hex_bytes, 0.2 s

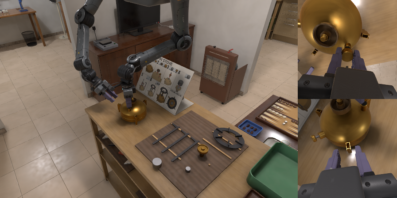R -241 751 1045, 67 71 -21, -30 0 -95, 36. L -136 721 948, 0 100 0, 21 1 -98, 26. Base. Camera 854, -1 59 81, 100 2 0

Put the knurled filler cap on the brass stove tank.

7E280F8E88008008009E4800800800800800800FFF800800800
